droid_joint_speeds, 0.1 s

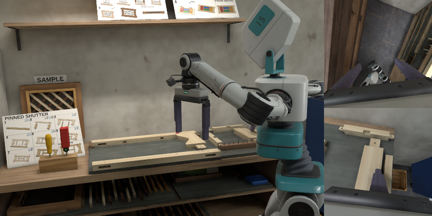R joints 97 130 -112 134 -132 69 68, 231 -580 71, 27 -39 -88, -82 -57 0, 0. L joints 148 81 -117 111 -71 115 -86, 330 420 306, 0 0 -100, 88 -47 0, 128. Torso joints 336. Base. Camera -14 1515 620, 38 -91 -19, -92 -38 -4

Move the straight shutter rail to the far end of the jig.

[0.01, -0.09, -0.19, -0.12, -0.12, -0.13, 0.08, 1.00, -0.01, -0.06, 0.00, 0.00, 0.02, -0.02, 0.04, 0.00, -0.001, 0.000, 0.000, 0.00]
